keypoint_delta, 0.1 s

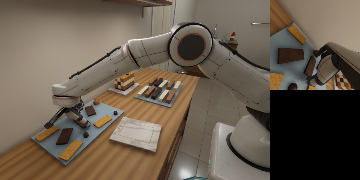R -295 470 553, 24 91 33, -79 -2 62, 67, tips 21 6 177, 21 127 178, 9 62 105, -14 57 94, -30 55 85. Base. Camera 509, 0 47 88, 100 1 0

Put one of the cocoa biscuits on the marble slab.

R500508500503501498496501503t500500500i500500500m500500500r500500500l500500500 B500500500
